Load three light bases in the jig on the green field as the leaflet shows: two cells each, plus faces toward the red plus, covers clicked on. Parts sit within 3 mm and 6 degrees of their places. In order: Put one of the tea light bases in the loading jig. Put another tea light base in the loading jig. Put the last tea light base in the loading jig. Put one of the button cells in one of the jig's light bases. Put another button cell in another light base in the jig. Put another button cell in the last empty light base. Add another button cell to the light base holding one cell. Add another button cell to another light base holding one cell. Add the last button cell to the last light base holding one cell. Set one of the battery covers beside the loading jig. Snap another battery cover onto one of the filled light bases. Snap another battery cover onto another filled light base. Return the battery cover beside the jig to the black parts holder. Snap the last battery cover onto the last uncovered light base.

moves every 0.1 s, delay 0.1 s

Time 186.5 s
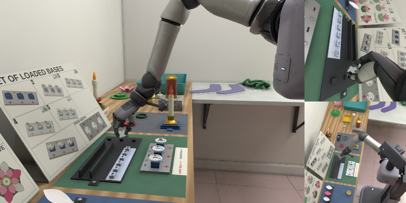C514 R474577443478595523424498435009t513524604i513555605m505537558r492535551e528467444

R507500494520460526500
R506501494516463526500
R504501496511469523500
R504502497507475519500
R503504498504481514500
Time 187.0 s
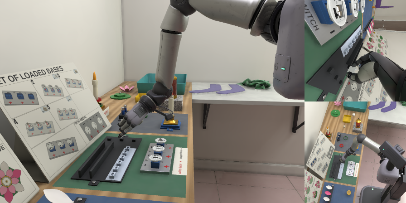C514 R475577441433572520470499405009t513524604i513555605m505537558r492535551e525472441

R503506498503487510500
R501507498502493506500
R501507498501497503500
R500506499
R501505499
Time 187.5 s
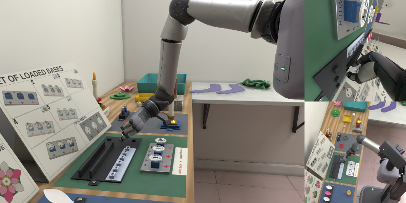C514 R475579440423563512485500401009t513524604i513555605m505537558r492535551e525478443

hold
R500501499
R500500499
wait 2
R501500499
R501501499
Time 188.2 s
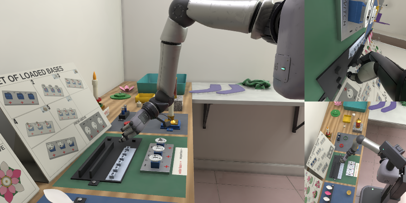C514 R475580440423562512485500401009t513524604i513555605m505537558r492535551e524480444

R501503499
R500505499
R500506499
R500505499
R501504499
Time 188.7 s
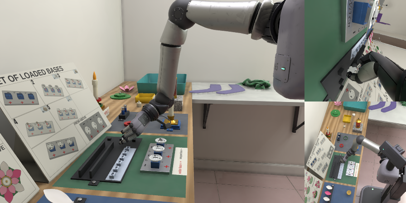C514 R475582440423563512485500401009t513524604i513555605m505537558r492535551e524482444

R502503499
hold
R503501499
R503500498
Rt500502500
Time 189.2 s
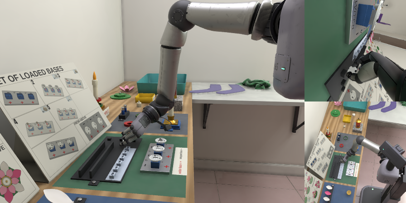C514 R476584440423562512485500401009t513524604i513555605m505537558r492535551e524483444

Rt500501500i500499500
R501499499t500499500i500501500
Rt500498500i500502500
Rt500496500i500504500
Rt500496500i500504500
